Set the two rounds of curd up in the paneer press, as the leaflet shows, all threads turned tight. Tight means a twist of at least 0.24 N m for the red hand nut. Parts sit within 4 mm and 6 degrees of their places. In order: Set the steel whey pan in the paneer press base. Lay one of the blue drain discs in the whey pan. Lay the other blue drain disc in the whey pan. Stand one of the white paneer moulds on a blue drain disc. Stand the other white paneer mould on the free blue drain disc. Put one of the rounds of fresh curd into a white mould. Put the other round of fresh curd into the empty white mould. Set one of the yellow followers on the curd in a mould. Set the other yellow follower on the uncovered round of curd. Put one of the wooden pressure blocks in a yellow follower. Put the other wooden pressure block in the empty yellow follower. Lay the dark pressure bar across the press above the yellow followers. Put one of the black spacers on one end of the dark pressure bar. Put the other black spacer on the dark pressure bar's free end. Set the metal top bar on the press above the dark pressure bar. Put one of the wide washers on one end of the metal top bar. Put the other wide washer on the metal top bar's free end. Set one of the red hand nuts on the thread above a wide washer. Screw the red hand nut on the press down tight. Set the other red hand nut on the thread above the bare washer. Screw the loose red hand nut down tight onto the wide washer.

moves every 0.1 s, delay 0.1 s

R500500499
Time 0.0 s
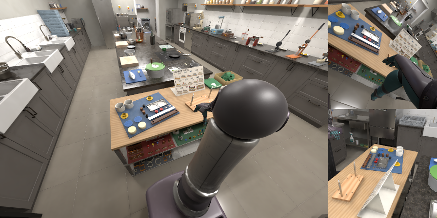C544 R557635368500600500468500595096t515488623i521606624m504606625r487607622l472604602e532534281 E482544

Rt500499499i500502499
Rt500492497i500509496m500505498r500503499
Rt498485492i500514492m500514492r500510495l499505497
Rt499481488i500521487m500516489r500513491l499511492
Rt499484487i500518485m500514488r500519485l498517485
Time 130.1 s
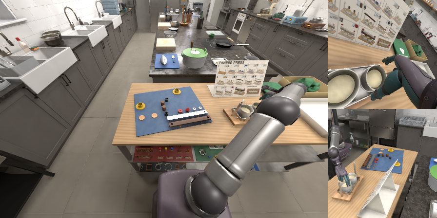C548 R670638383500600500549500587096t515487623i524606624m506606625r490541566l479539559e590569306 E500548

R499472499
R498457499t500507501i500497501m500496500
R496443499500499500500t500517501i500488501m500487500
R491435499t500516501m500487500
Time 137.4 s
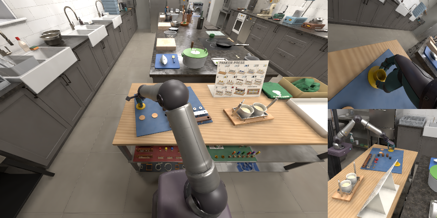C548 R451657401500600501449500586032t515523624i523571625m506570625r490540562l479539556e506558313 E500548

R515474498500501500500r500500497l500500498
R530467496500503500500
R547466493500504500500t501520495r500501497l500500498e525474481
R560470492500505500500
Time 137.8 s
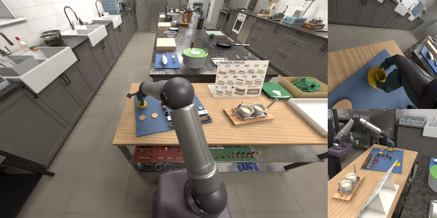C548 R456649400500600501451500587032t515523624i524570625m506570625r490540559l479539554e509555311 E500548

R569475490500505500500
R572479490500505500500r500501498l500501499
R573480490500506500500
R573481490499506500500
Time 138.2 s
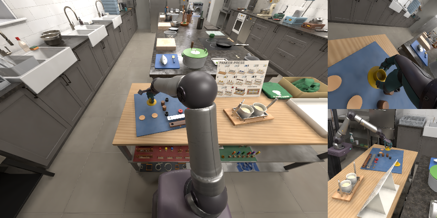C548 R474642398500600501455499589032t515523624i524570625m506570625r490541557l479540552e520546304 E500548

R574481490499506500500r499501499l500501499
R574481490499506500500
R574480490500506500500
R574480490500507500500
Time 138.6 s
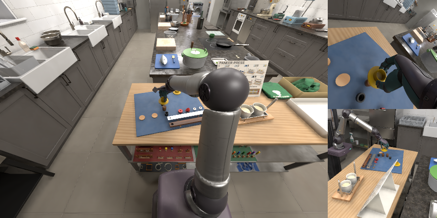C548 R500636395500600500462500593032t515523624i524570625m506570625r490542556l478541551e532540297 E500548

R573481490500507500500
R574481490500507500500
R573481490500507500500
R574481490500507500500
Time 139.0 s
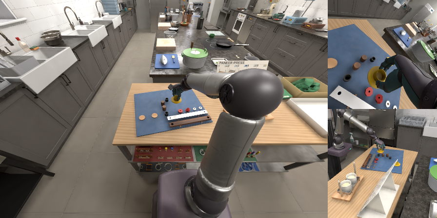C548 R523630393500600501469499595032t515523624i524570625m506570625r490542556l478541551e541537290 E500548

R573481490500507500500
R574481490500507499500
R574481490500507499500
R573481490499507500500
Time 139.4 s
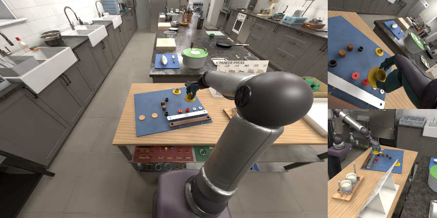C548 R546624390500600501477499597032t515523624i524570625m506570625r490542556l478541551e546535284 E500548

R573481490499507500500
R573480490500508500500
R573481490500508500500
R573481489500508500500
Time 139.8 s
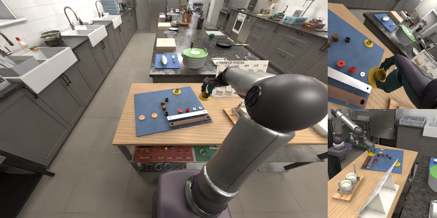C548 R567619388500600500484500599032t515523624i524570625m506570625r490542556l478541551e550535282 E500548

R573481489500507500500
R573481490500507500500
R573481490500507500500
R573481490500507500500
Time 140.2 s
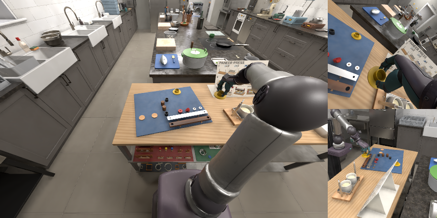C548 R590613385500600500492500600032t515523624i524570625m506570625r490542556l478541551e555537283 E500548

R573482489500507499500
R573483489500507499500
R573486489500507500500
R574491490500507500500
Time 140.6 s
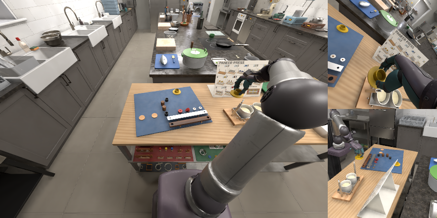C548 R616607382500600500500500600032t515523624i524570625m506570625r490542556l478541551e563540286 E500548

R573500490500507500500
R567512491500507500500
R552530492500506500500
R534545494500506500500
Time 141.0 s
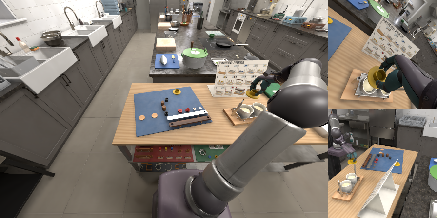C548 R639607379500600500508500600032t515523624i524570625m506570625r490542556l478541551e574547291 E500548

R517556497
R506558498
R501548499
R499535499
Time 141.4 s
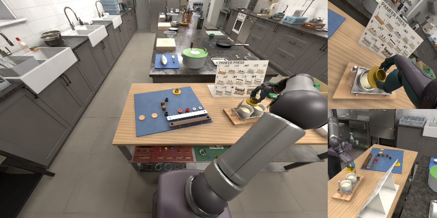C548 R645625378499600500512500599032t515523624i524570625m506570625r490542556l478541551e581552293 E500548

R499519499501500499500e502504504
R499509499
hold
hold
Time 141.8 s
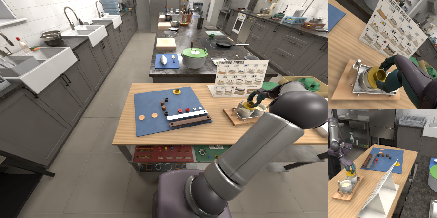C548 R645631379500600500512500599032t515523624i524570625m506570625r490542556l478541551e582553294 E500548

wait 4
R497499499
hold
hold
hold
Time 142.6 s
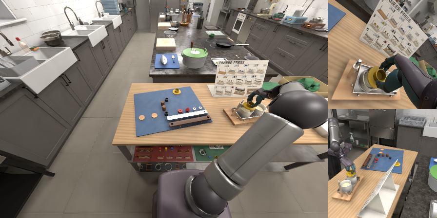C548 R645632378500600500512500599032t515523624i524570625m506570625r490542556l478541551e582553294 E500548

hold
R499504499501500501500
R499511499501500502500
R499519499
R499524499
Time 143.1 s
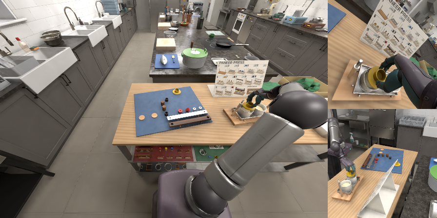C548 R645633379499600501512499599032t515523624i524570625m506570625r490542556l478541551e583554294 E500548

R499524499
R499520499
R499513499
R499507499t502515496i499492498m500493498
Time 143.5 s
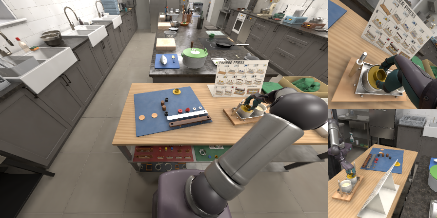C548 R644640379498600501512499599032t515523624i524570625m506570625r490542556l478541551e585556295 E500548

Rt501505499i500497499m500498499
Rt500499500i500501500m500501500
Rt500497500i500503500m500503500
Rt500496500i500505500m500504500
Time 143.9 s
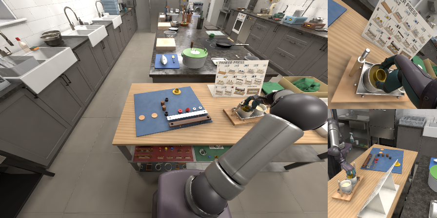C548 R644642379498600501512499599034t515522624i524571625m506570625r490542556l478541551e586556295 E500548

hold
Rm500502500r500499502l500499501
Rm500502500r501497503l501497503
Rr500499506l501499505
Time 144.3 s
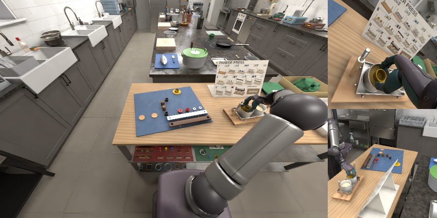C548 R644643379498600501512499599042t515518624i524576625m506574625r490542556l478541551e586556295 E500548

Rr500499504l501500503
Rl500500502
Rr500500502l500500502
Rr500500502
Rr500500502
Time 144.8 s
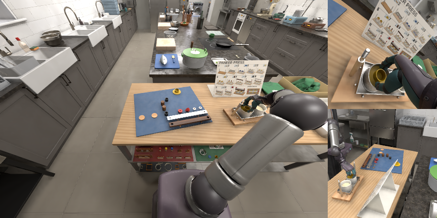C548 R644642379498600501512499599043t515518624i524576625m506576625r490540562l478539556e586556295 E500548

Rr500500502l500500502
R499498499r500500502
R499492499r500500502
R499484499l501500501
R499468499
R499453499
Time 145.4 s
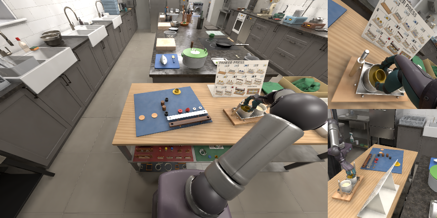C548 R644641379498600501512499599043t515518624i524576625m506576625r490540566l478539559e585556295 E500548

R497440500
R492434503t500496500i500504500m500504500
R478441511500499500500
R463453520500498500500
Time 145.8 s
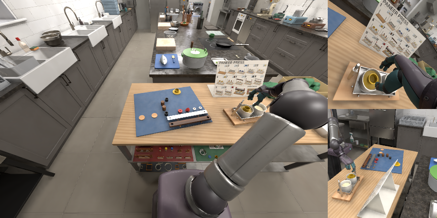C548 R644625379498600501512499599045t515517624i524577625m506577625r490540566l479539560e581552293 E500548

R450472528500496500500
R441488533500496500500
R438501535500496500500
R436509536500496500500
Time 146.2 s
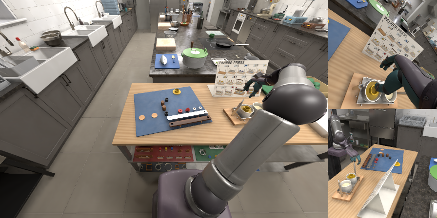C548 R631613387498600501509499600051t515514624i524580625m506580625r490540566l479539560e573548294 E500548

R436514536500496500500
R436517536500496499500
R437518536500496499500
R437518536500496500500
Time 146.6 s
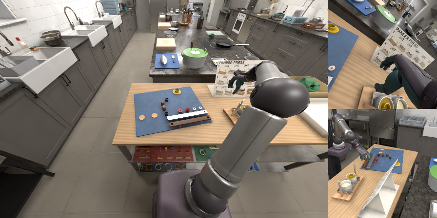C548 R611617398498600501505499600051t515514624i524580625m506580625r490540566l479539560e566547298 E500548

R437518536500495500500
R437519536500495500500
R437518536500495500500
R437518535500496500500
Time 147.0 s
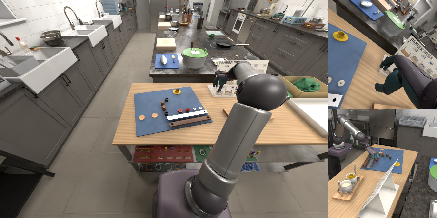C548 R591623410499600500500500600051t515514624i524580625m506580625r490540566l479539560e560548304 E500548

R437518535500496500500
R437518536501496499500
R438518536501496499500
R438518536501496500500
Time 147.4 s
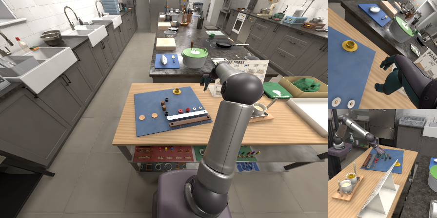C548 R571629422499600500495500600051t515514624i524580625m506580625r490540566l479539560e553552312 E500548

R438518536500496500500
R438519536500496500500
R438520536
R438521535501497500500
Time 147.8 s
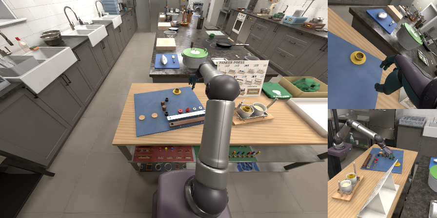C548 R551635433499600500491500600051t515514624i524580625m506580625r490540566l479539560e545559322 E500548

R443524532501497500500
R451527527501497500500
R465526519
R479522511
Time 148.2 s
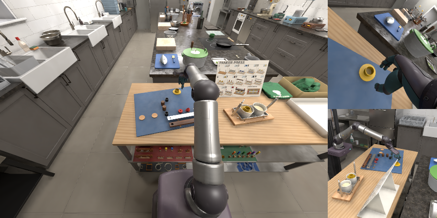C548 R533643444500600500487500599051t515514624i524580625m506580625r490540566l479539560e537570331 E500548

R490514505
hold
hold
hold
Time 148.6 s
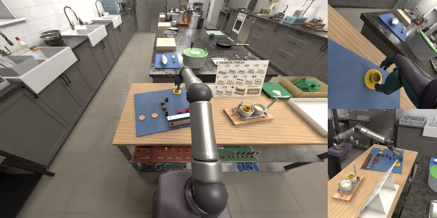C548 R528649447500600500487500599051t515514624i524580625m506580625r490540566l479539560e534576334 E500548

hold
hold
hold
R502499499
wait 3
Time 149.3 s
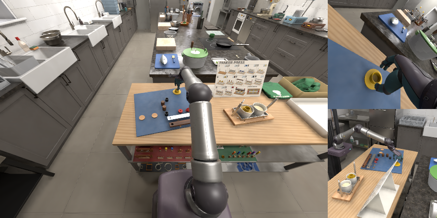C548 R528649447500600500487500599051t515514624i524580625m506580625r490540566l479539560e534576334 E500548

hold
R501503498
R501507498
R501514498499499499500
R501519498t500506500i500495500m500495500
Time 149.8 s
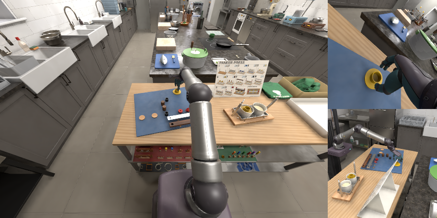C548 R528650447500600500487500599051t515514624i524580625m506580625r490540566l479539560e534576334 E500548

R501519498
R500516498t500505500i500495500m500496500
Rt500504500i500495500m500496500
R500504498t500503500i500495500m500496500
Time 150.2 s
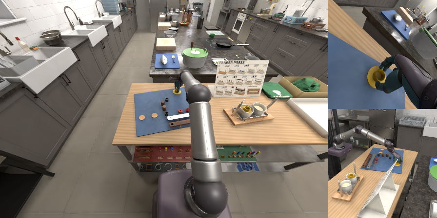C548 R528656447500600499486501599040t515519624i524574625m506575625r490540566l479539560e535578335 E500548

Rt500503500i500495500m500496500
Rt500499500i499500500m500496500
Rm500496500
Rt500501500i500499500m500501500
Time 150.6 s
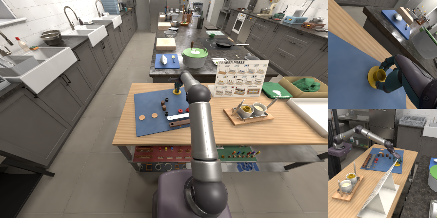C548 R528657447500600499486501599036t515520624i524572625m506570625r490540566l479539560e534578335 E500548

Rt501510498i500495499m500498499r500500499l500500499
R501499499t501514498i500493499m500496499r500500497l500500497
R501498499t501511498i499494499l501500497
R501493499t501512498i499493499m500495499r500500497
R503486498t501514497i499492498m500494498r500500497l501501498
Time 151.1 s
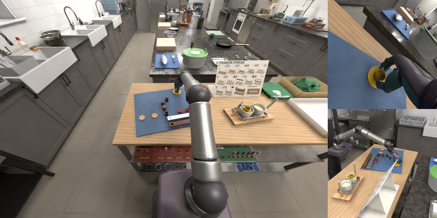C548 R528657447500600499486501599033t515522624i524571625m506570625r490540563l479539557e534578335 E500548

R513476494500502500500l500500498
R527470488500504500500t501516497i499490498m500492498r500500497l500500498e506479488
R543471480500505500500l500500498
R555476474500506500500t501517496r500501497l500501498
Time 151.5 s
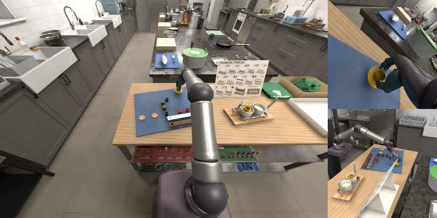C548 R532650445501600499488501599032t515522624i524570625m506569625r490540560l479540554e535575333 E500548

R563482471500507500500l500501498
R566486469500508500500t502518496m500492497r500501498l500501498
R566488469500508500500r500501498
R566488469500508500500t502519496i499490498l500501499
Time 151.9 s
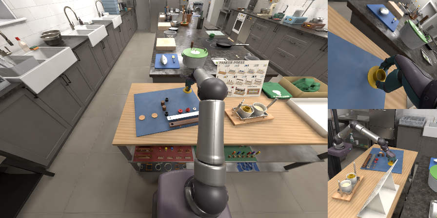C548 R552644436501600500496500600032t515522624i524570625m507569625r490541557l478541552e542565327 E500548

R567488469500509500500t502519495m499492497r499501499
R567488469500509500500t502520495i498489497r499502499
R567488469500509500500
R566489469500509500500m500491497
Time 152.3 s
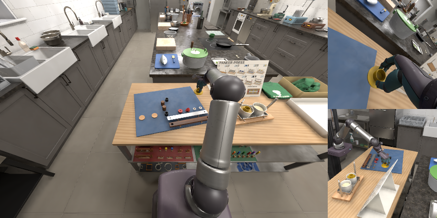C548 R573641427500600500505500600032t515522624i524570625m506569625r490543556l478542551e551559320 E500548

R566488469500509500500t502521494
R566489468499510500500
R566488469500510500500t502522494i499488497
R566489469500510500500
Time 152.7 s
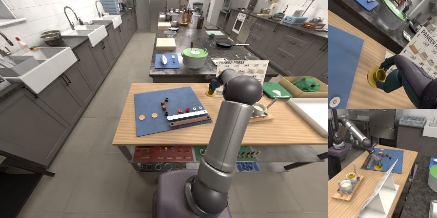C548 R594637418500600500516500599032t515523624i524570625m506569625r490543556l478542551e558555314 E500548

R566488469500510500500
R567488469500509500500
R567488469500509500500
R566488469500509499500
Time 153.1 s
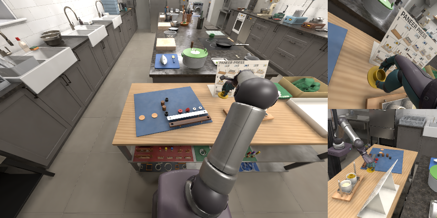C548 R615634408500600500526500597032t515523624i524570625m506569625r490543556l478542551e565554310 E500548

R566489469500509499500
R566488469500509499500
R566489469500509500500
R566489469500509500500
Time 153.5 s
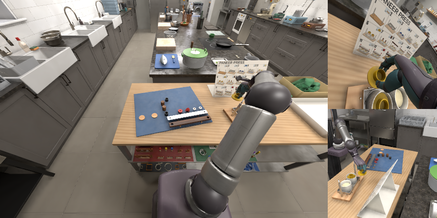C548 R634631400501600500534500594032t515523624i524570625m506569625r490543556l478542551e573556307 E500548

R566489468500508500500
R565491468500508500500
R561495470500507500500
R555502473500507500500
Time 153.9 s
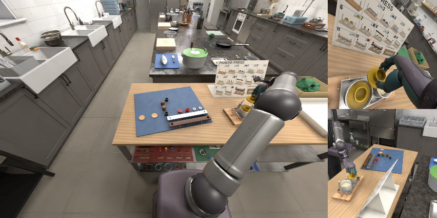C548 R657628389500600500544500590032t515523624i524570625m506569625r490543556l478542551e582561305 E500548

R540508481
R524512488
R511509494
R504504497501501499500
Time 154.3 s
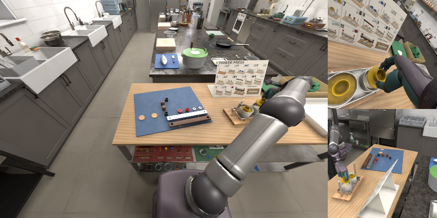C548 R669630384500600499548501588032t515523624i524570625m506569625r490543556l478542551e590567304 E500548

R501501498
hold
hold
hold
hold
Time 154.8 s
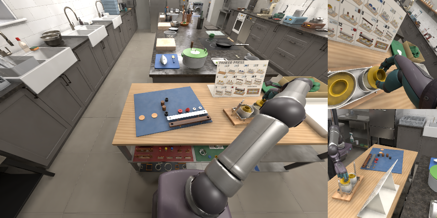C548 R671631384501600500549500587032t515523624i524570625m506569625r490543556l478542551e590568304 E500548

hold
R497498499
hold
hold
R498499499
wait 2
R499502498e498501504
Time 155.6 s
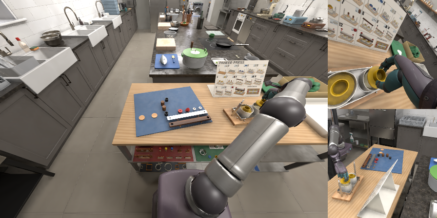C548 R670631384501600500549500587032t515523624i524570625m506569625r490543556l478542551e590567304 E500548

R498507498e499501504
R498513498
R498518498
R499520498
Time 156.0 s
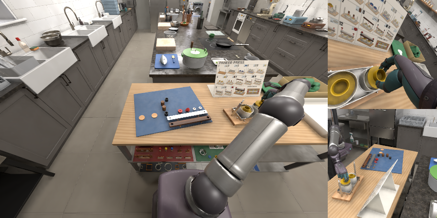C548 R670633383500600500549500587032t515523624i524570625m506569625r490543556l478542551e590567305 E500548

R499521498
R499519499500500500500
R499515499
R499509499
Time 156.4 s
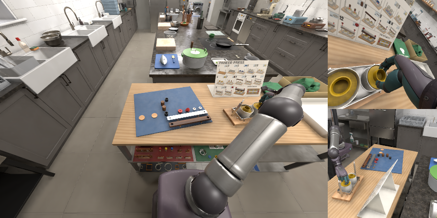C548 R670640383500600500549500587032t515523624i524570625m506569625r490543556l478542551e591569305 E500548

Rt502516496i499491498m500493498
Rt501506499i499497499m500498499
Rt500499500i500501500m500501500
Rt500497500i500503500m500503500
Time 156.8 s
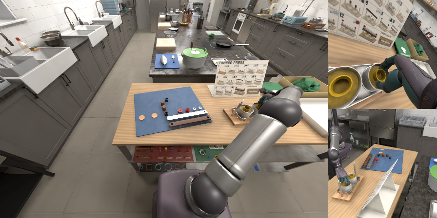C548 R670643383500600500549500587033t515522624i524570625m506569625r490543556l478542551e591569305 E500548

Rt500495500i500505500m500505500
Ri500505500m500506500r500498504l501498503
Rt500498500i500503500m500504500r500499504l500499503
Rr500498506l500498505
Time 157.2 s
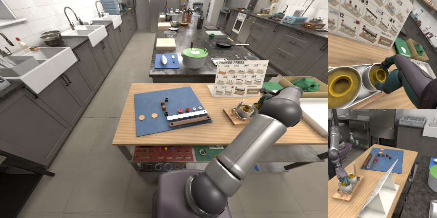C548 R670643383500600500549500587043t515517624i524576625m506575625r490542557l478541552e591569305 E500548

Rr500500504
Rr500500504l500500502
Rr500500502l501500502
Rr500500502
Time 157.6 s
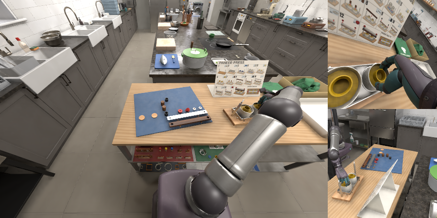C548 R670643383500600500549500587044t515517624i524576625m506576625r490541563l478540557e591569305 E500548

Rr500500502l501500502
hold
Rr500499501l500500501
R499498499
R499492499
R499484499
R499467499
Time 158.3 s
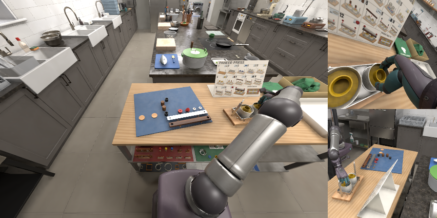C548 R670642383500600500549500587044t515517624i524576625m506576625r490540566l478539559e591569305 E500548

R499451499
R498437499
R496430499t500501500i500499500
R484431500t500507499i499497499m500497499r500500499
